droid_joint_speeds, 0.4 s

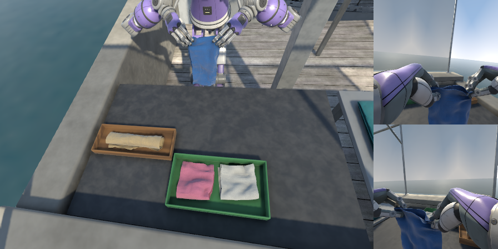R joints 87 42 -41 128 43 -64 76, 531 -26 1123, 30 67 -68, 91 0 41, 0, tips 11 38 125, 21 48 125, 5 52 127, -12 47 122. L joints 75 51 -28 128 54 -55 66, 530 83 1122, 28 -72 -63, -91 0 -40, 0, tips 17 -47 121, 22 -59 126, 4 -57 124, -13 -53 122. Torso joints 395. Base. Camera 1262 119 1647, -51 -16 -85, -14 98 -11

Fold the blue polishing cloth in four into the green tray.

[0.00, 0.01, 0.01, 0.00, 0.00, 0.00, 0.00, 1.00, 0.000, 0.000, 0.000, 0.000, 0.000, 0.000, 0.000, 0.000, 0.000, 0.000, 0.000, 0.000, 0.01, -0.01, 0.00, 0.00, -0.01, -0.01, 0.01, 1.00, 0.000, 0.000, 0.000, 0.000, 0.000, 0.000, 0.000, 0.000, 0.000, 0.000, 0.000, 0.000, 0.000, 0.219, 0.112, -0.004]
